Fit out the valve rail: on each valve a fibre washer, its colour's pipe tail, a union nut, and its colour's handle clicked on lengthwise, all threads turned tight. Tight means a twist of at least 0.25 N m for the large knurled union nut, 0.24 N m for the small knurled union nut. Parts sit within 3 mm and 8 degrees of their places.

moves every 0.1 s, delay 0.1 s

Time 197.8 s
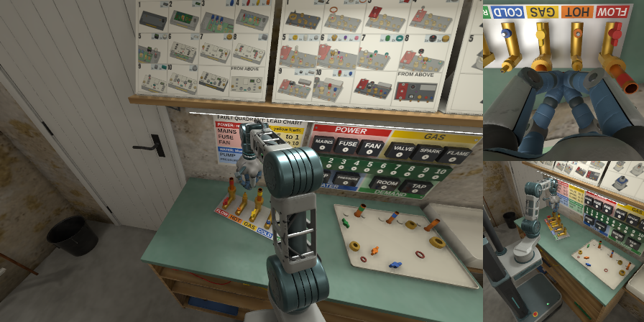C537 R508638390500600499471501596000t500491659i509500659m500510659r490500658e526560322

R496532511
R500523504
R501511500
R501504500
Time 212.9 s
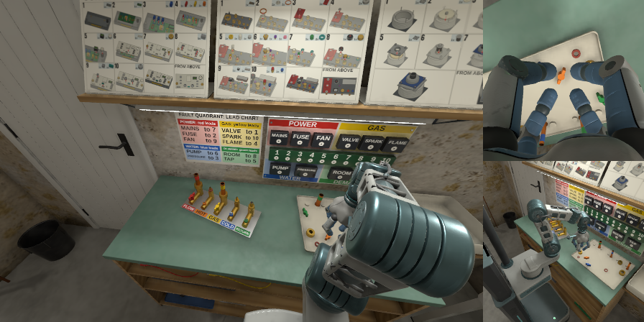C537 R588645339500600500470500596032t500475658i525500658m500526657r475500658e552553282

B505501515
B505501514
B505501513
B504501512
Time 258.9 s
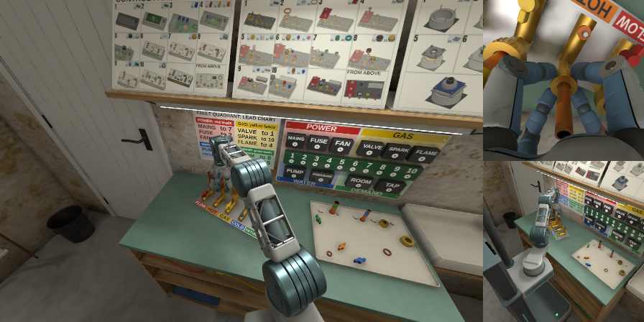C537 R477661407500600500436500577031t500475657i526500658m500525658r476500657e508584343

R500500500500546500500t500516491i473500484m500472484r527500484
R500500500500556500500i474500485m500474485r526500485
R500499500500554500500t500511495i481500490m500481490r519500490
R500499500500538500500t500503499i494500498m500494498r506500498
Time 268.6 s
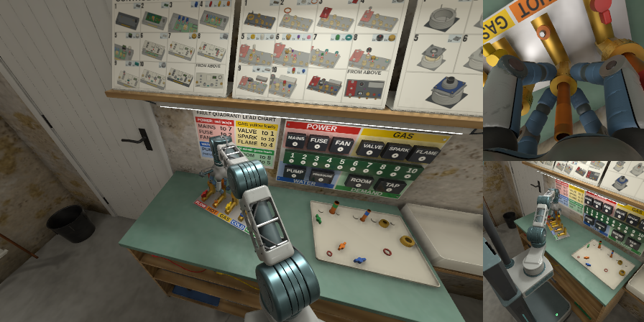C537 R477662407500600500520500598030t500474657i525500657m500524657r476500657e505585342

R500500500500472500500
R500500500500454500500i501500500
R501500500500445500500t500499500i501500500m500503500r497500500
R500500500500447500500t500504501i497500501m500496501r504500501
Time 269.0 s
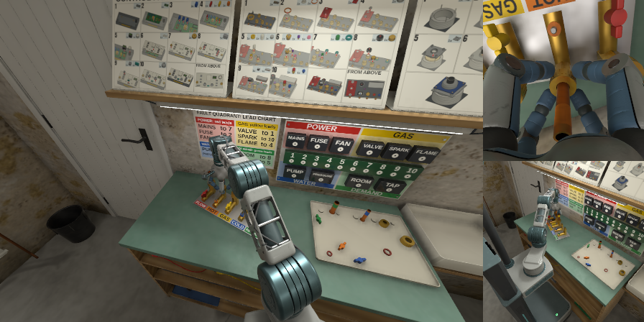C537 R477661407500600500484500599036t500472657i528500657m500526657r473500657e506584342

R500500499500463500500t500504501m500496501
R500500500500481500500i496500500m500496500r505500500
R500500500500496500500t500501499i499500499r502500499
R500500500500509500500t500506497i491500496m500490495r510500495
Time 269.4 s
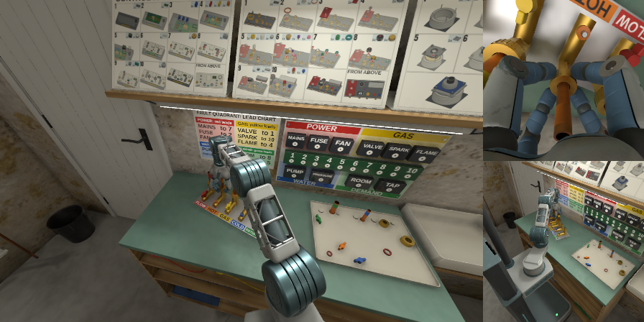C537 R477661407500600500434500575031t500474658i526500658m500525658r476500658e508584343

R500500500500529500500t500510495i485500493m500485492r515500492
R500500500500546500500t500511495i484500493m500483492r517500492
R500499500500555500500t500514494i480500491m500480490r521500490
R500499500500553500500t500511495i483500492m500483492r517500492
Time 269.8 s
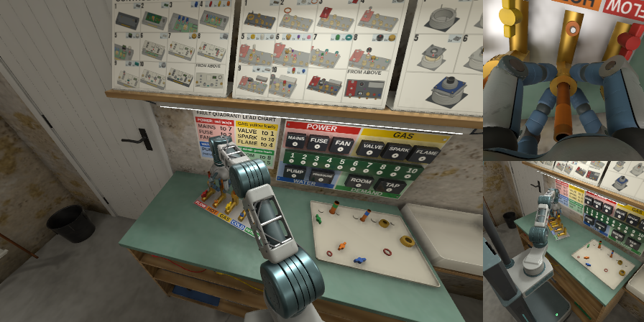C537 R477662407500600500466500594028t500476657i524500656m500523657r477500657e507584342

R500499500500538500500t500504499i494500498m500494498r506500498
R500499500500519501500t500498500i502500500m500501500r499500500
R500499500500503501500t500496500i504500500m500503500r497500500
R500499500500491500500t500496500i504500500m500504500r496500500
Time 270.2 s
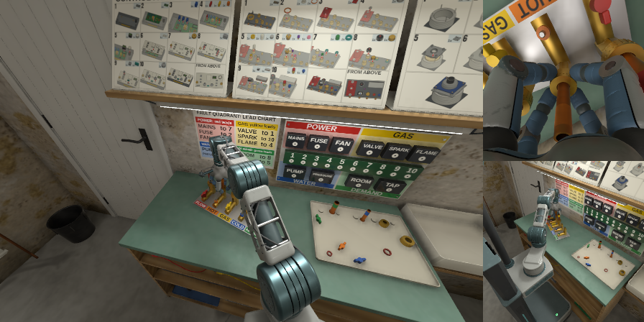C537 R477662407500600500521500598029t500475657i525500657m500523657r476500657e506584342

R500500500500472500500i503500500
R500500500500454500500t500499500i501500500
R501500500500445500500m500502500r498500500
R500500500500447500500t500504500i497500500m500496500r505500500
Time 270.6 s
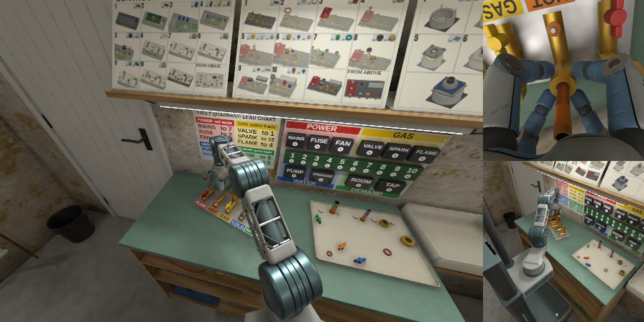C537 R477662407500600500484500599037t500471657i528500657m500527657r473500657e507584342

R500500500500463500500r505500500e500499499
R500500500500481500500i497500501
R500500499500496500500t500499500i501500500m500500501r501500500
R501500500500508500500t500507497i490500496m500489495r512500495
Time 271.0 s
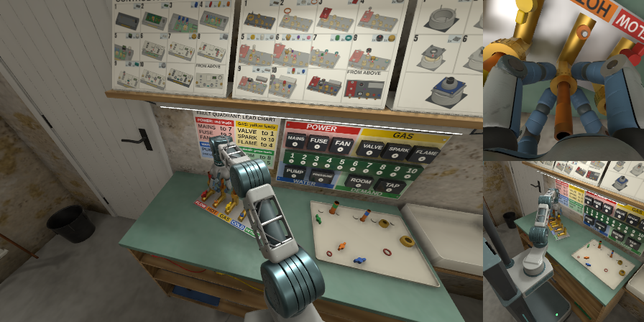C537 R477662407500600500436500577032t500474657i527500657m500525657r476500658e507584343

R500500500500529500500t500514493i479500489m500478488r523500488
R500500500500547500500t500519490i470500483m500470482r530500482
R500499499500555500500t500516492i475500486m500474485r526500485
R500499500500553500500t500512494i480500490m500480489r521500489
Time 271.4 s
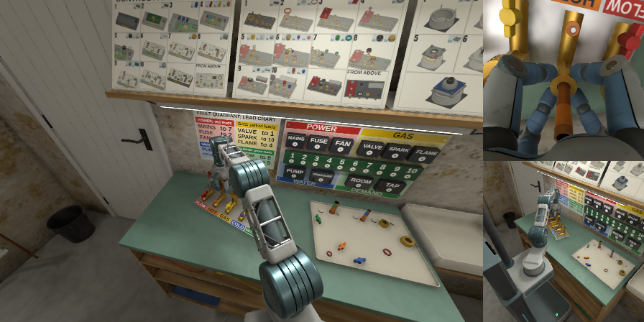C537 R477662407500600500457500590028t500476656i524500656m500523656r478500657e507584342

R500499500500538500500t500504498i493500497m500493497r507500497
R500499500500519500500t500499500i501500500m500501500r499500500
R500499500500503500500t500497500i504500500m500503500r497500500
R500499500500491500500t500497500m500503500r497500500
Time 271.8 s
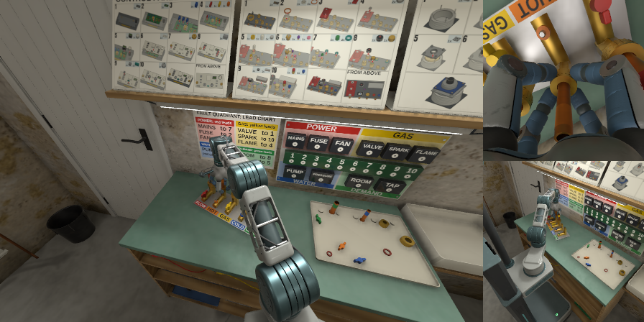C537 R477662407500600500521500598030t500475656i525500656m500524657r477500657e505585342

R500499500500472500500
R500500500500454500500i501500500
R500500500500445500500m500503500r496500500
R500500500500447500500t500501502i498500502m500497501r504500501
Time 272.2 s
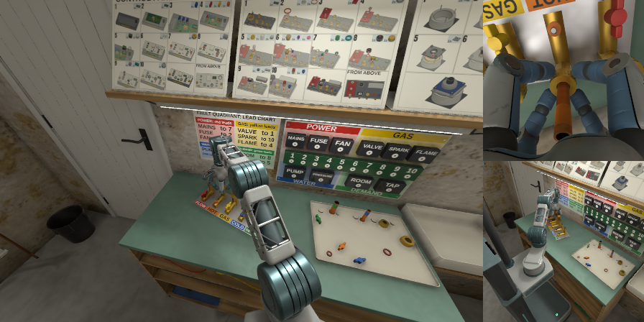C537 R477662407500600500494500600035t500472656i528500656m500526657r474500657e506584342

R500500500500463500500m500497501
R501500500500481500500t500502501i497500501
R500500499500496500500t500502500m500499500r502500500
R500500499500509500500t500507497i489500495m500489495r512500494
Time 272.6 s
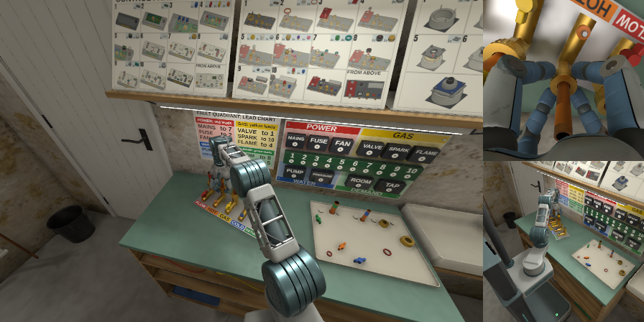C537 R477662407500600500434500575033t500473658i527500658m500525658r476500658e508584343

R500500500500528500500t500512495i481500491m500481491r520500490
R500500500500546500500t500512494i481500490m500480490r521500489
R500500499500555500500t500512494i480500490r521500489
R500500500500554500500t500510495i484500492m500484492r517500491
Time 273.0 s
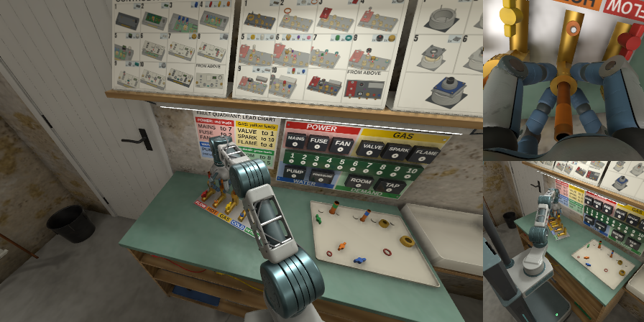C537 R477662407500600500466500594029t500475657i525500657m500523657r477500657e507584342

R500499500500538500500t500503499i494500498m500495498r506500498
R499499500500519500500t500499500i501500500m500501500r499500500
R499499500500503500500t500497500i503500500m500504500r497500500
R500500500500491500500t500496500i505500500m500504500r496500500
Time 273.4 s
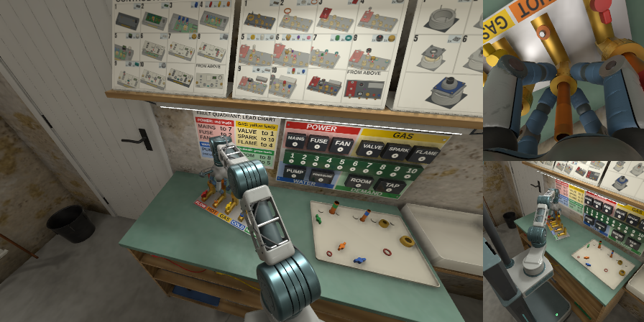C537 R477662407500600500521500598031t500475657i526500657m500524657r476500658e506585342

R500500500500472501500
R501500500500454501500i502500500m500502500
R501500500500445500500m500503500r496500499
R500500500500446500500t500503501i496500501m500496501r505500500
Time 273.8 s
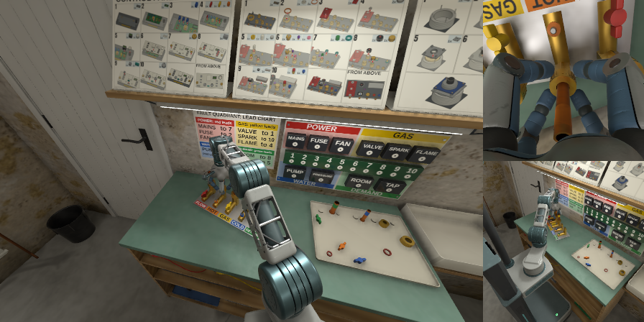C537 R477662407500600500484500599038t500471657i530500657m500528657r473500658e507584342

R500500500500462500500
R501500500500481500500t500504500i495500500r505500500
R500500500500497500500i498500500m500499500r501500500
R499500499500509500500t500505498i491500496m500492496r508500496
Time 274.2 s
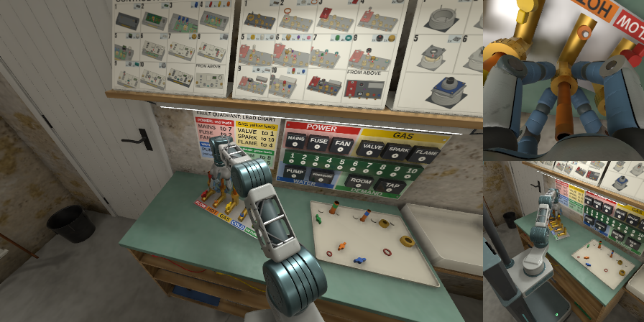C537 R477662407500600500434500575032t500474658i527500658m500525658r476500658e508584343

R500500500500529500500t500511495i482500491m500482491r518500491
R500500500500547500500t500516492i474500486m500474485r526500485e492501497
R500499500500555500500t500517491i473500485m500473484r528500484
R500499500500553500500t500518491i472500484m500472484r529500483
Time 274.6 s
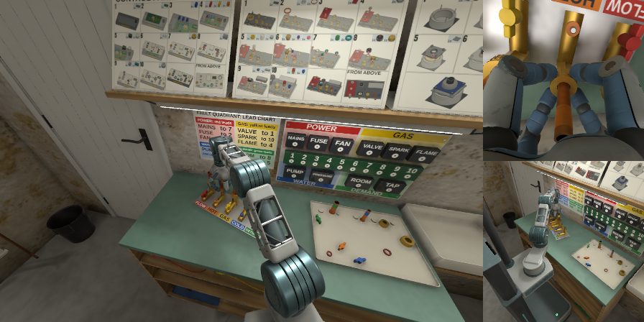C537 R477662407500600500466500594028t500476656i524500657m500522657r478500657e507584342

R500498500500534500500i472500484
Rm500472484r529500483
hold
hold
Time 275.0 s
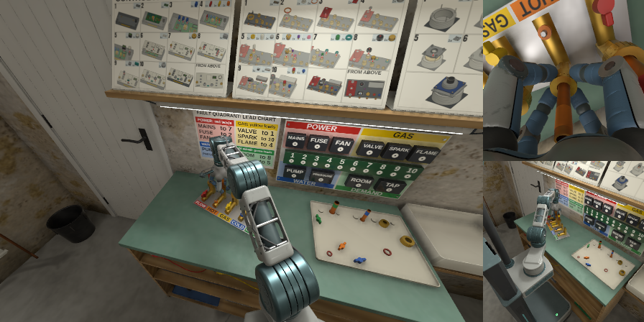C537 R477662407500600500516500599027t500477656i523500657m500522656r478500657e505585342

R500498500500504500500t500509496i485500493m500485493r516500493
R500498500500507500500t500501500i501500500m500501500r501500500
R500499500500502500500t500498500i502500500m500502500r498500500
R500499500500491500500t500496500i504500500m500504500r496500500
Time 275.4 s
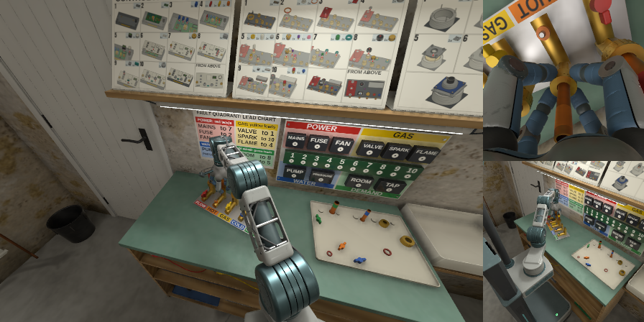C537 R477662407500600500521500598028t500476656i524500657m500523657r477500657e505585342

R500499500500472500500r497500499
R500500500500454500500
R500500500500445500500m500502500r498500500
R501500500500447500500t500502501i497500501m500496501r503500501
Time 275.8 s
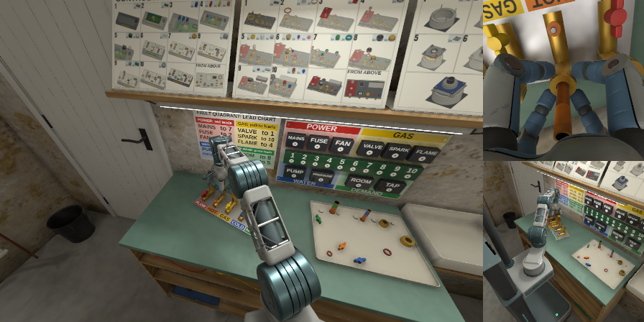C537 R477662407500600500484500599036t500472656i528500657m500527657r473500657e506584342

R501500499500462500500m500496501
R500501499500481500500t500503501i496500501
R500501500500497500500t500504500i500500499m500499500r504500500
R500500500500509500500t500501500i498500499m500497499r502500499
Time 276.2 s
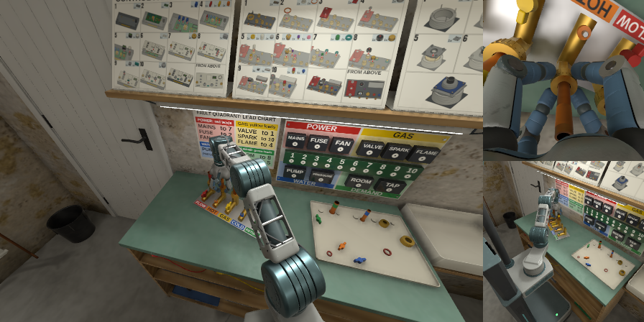C537 R477662407500600500434500575032t500474657i526500658m500525658r475500658e508584342

R500500500500528500500t500508496i485500493m500484493r514500493
R500500500500546500500t500516492i472500486m500472485r526500486
R500500500500555500500t500520489i467500481m500467480r532500481
R500499500500554500500t500515492i475500487m500475486r524500487
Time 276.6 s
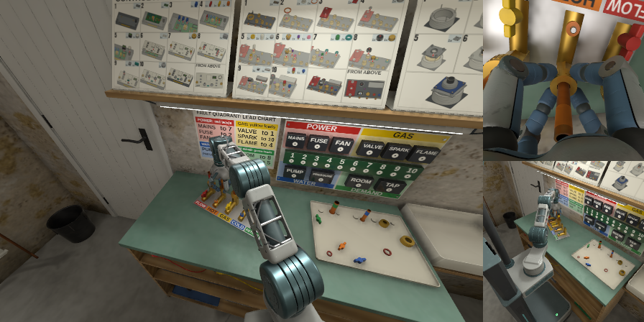C537 R477662407500600500466500594028t500476657i524500657m500523658r478500657e507584342

R500499500500538500500t500505498i492500496m500491496r508500496
R500499500500519500500t500498500i502500500m500502500r498500500
R500499500500503500500t500496500i504500500m500504500r496500500
R500499500500492500500t500495500i505500500m500505500r495500500
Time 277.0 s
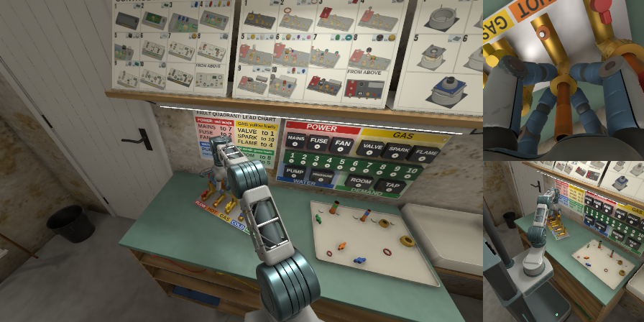C537 R477662407500600500521500598029t500475657i525500657m500523658r477500657e505584342

R500500500500472500500
R500500500500454500500m500505500r496500500
R500500500500445500500t500499501
R500500500500446500500t500504501i496500501m500495500r504500501
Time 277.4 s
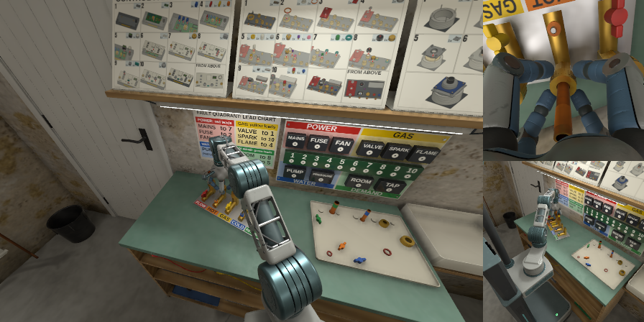C537 R477662407500600500484500599039t500470657i529500657m500528658r472500657e506584342

R500500500500462500500t500503501m500495500r504500501
R501500500499481500500t500505500i496500500m500495500r505500500
R500500499499497500500t500505500i494500500m500495500r505500500
R500500500500509500500t500508496i487500494m500487494r513500494
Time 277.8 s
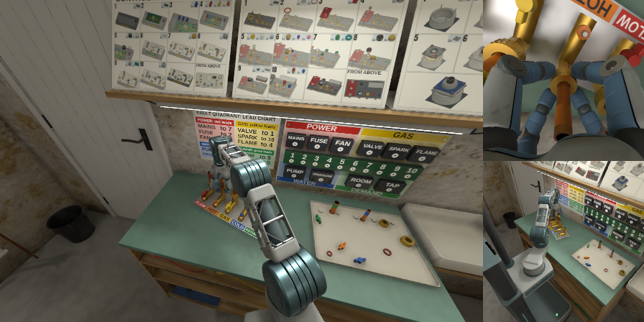C537 R477662407500600500434500575033t500473658i527500658m500525658r475500658e508584343

R500500500500528500500t500514492i477500488m500478488r522500488
R500500500500546500500t500515491i475500486m500476486r524500486
R500499500500556500500t500516492i475500486m500476486r525500486
R500499500501554500500t500514494i478500489m500479489r521500489
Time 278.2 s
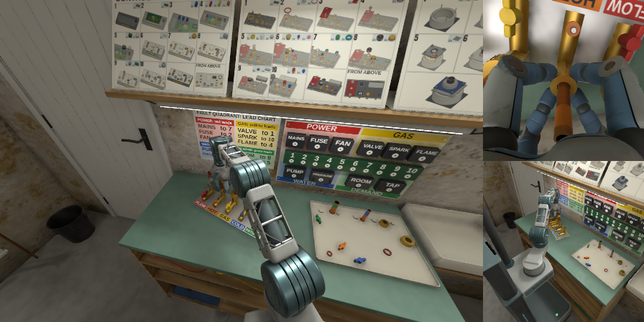C537 R477662407500600500465500594028t500476656i524500657m500523657r477500657e507585343

R500499500500538500500t500505498i493500497m500493497r507500497
R500499500500520500500t500499500i502500500m500502500r499500500
R500499500500504500500t500496500i504500500m500504500r497500500
R500499500500494500500t500496500i504500500m500504500r496500500
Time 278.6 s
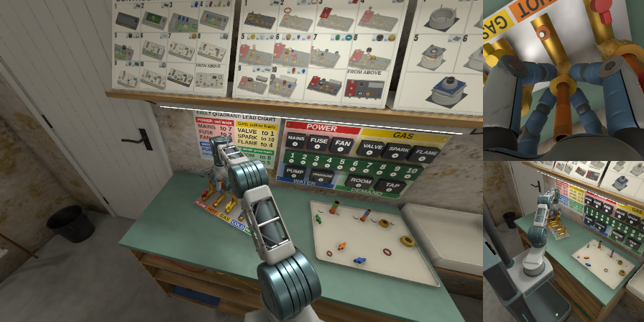C537 R477662407500600500520500598029t500475656i525500657m500523657r476500657e506585342

R500500500500482500500i503500500
R500500500500472500500t500499500i503500500m500503500r497500500e499499499
R500500499500467500500m500503500r497500500
R500500499500468500500t500502501i496500500m500497501r504500500
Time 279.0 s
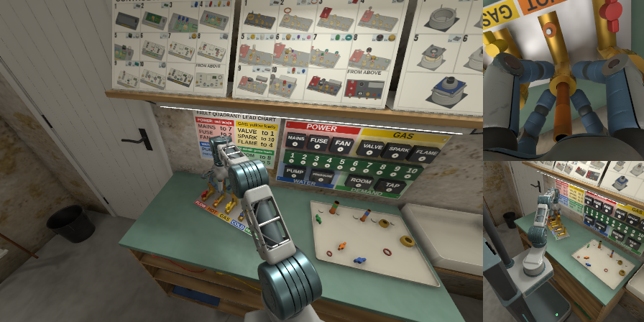C537 R477662407500600500497500600037t500471656i529500657m500527657r473500657e506585342

R501500500500477500500i496500500m500497501r504500500
R501500501500487500500t500503501
R500500500500497500500t500504500i496500500m500496500r504500500
R500500500500507500500t500505500m500496500
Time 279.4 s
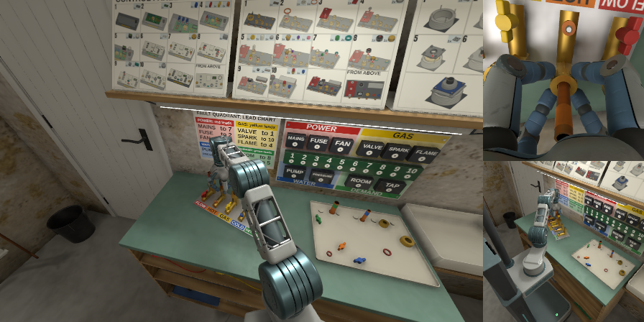C537 R477662407500600500463500593033t500473657i526500657m500525657r475500657e507584342

R500500500500519500500t500501500i500500501m500499500r501500500
R500500500500529500500t500509495i486500493m500486493r514500493
R500500500500533500500t500518490i473500485m500473484r526500485
R500500500500531500500t500521488i468500480m500468480r531500481
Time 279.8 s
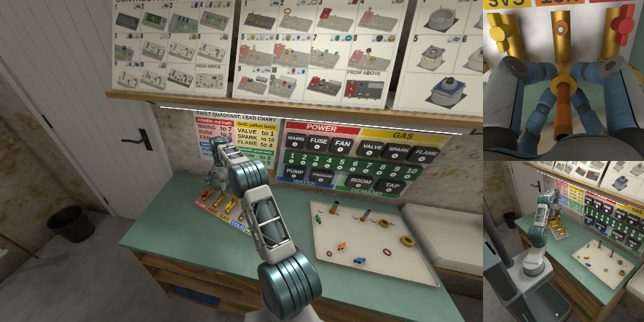C537 R477662407500600500486500599030t500475658i525500658m500524658r476500657e506584342

R500499500500520500500t500522488i466500479m500467480r532500480
Rt500522487i466500478m500466478r534500478
Rt500522488
hold
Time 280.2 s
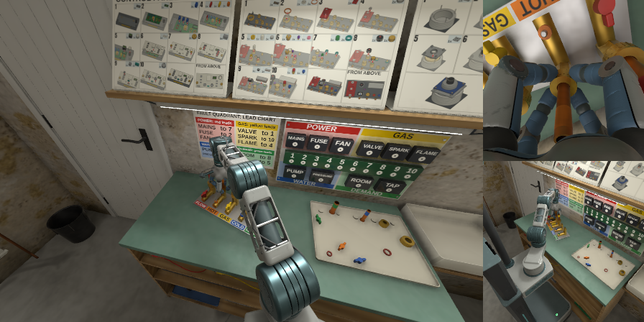C537 R477662407500600500515500599026t500477656i523500656m500522656r478500656e505585342

hold
hold
R500498500
hold
R500497500
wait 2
R500497500500505500500t500512495i482500491m500481491r519500491
R500497500500508500500t500501500i501500500m500501500r501500500
R500498500500503500500t500498500i502500500m500502500r498500500
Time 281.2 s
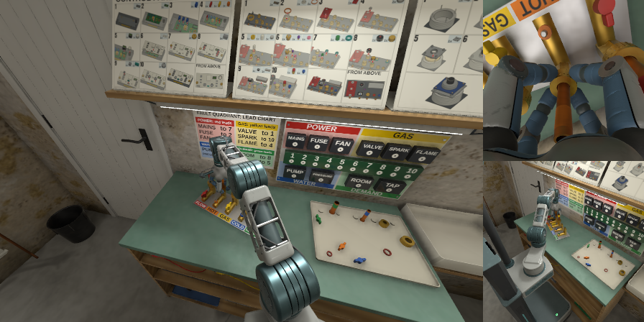C537 R477662407500600500517500599027t500477656i523500656m500522656r478500656e505585342

R500498500500494500500t500496500i504500500m500504500r496500500
R500499500500477500500
R500500500500462500500
R501501500500455500500t500501500
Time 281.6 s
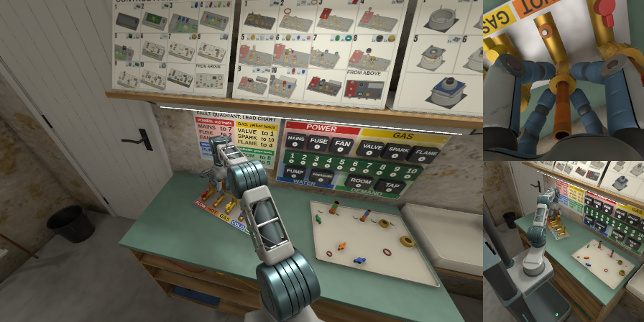C537 R477662407500600500505500600034t500473657i527500657m500526657r474500657e506585342

R501501500500456500500t500503501i497500501m500497501r504500501
R501500499500468500500i497500501
R500500499500483500500t500501501i497500501m500496501
R500500500499497500500t500504499i494500498m500494498r506500498
